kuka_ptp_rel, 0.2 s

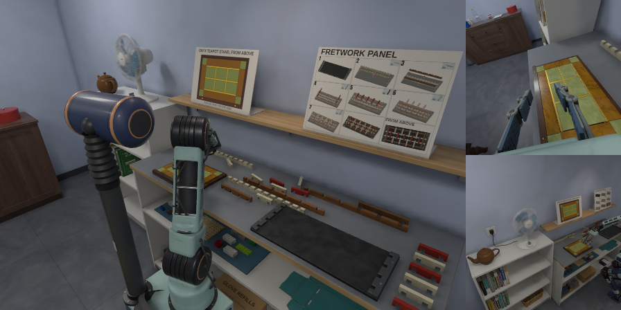R joints -20 12 19 111 64 40 82, 360 475 101, -1 80 -61, 100 1 0, 56. Torso joints 118. Base. Camera -285 -521 694, 63 64 -43, 70 -72 -4

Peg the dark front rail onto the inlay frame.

PTP_REL {A1 0.76, A2 -0.59, A3 -0.71, A4 -0.93, A5 -1.30, A6 1.93, A7 1.13}
GRIP(61.4)
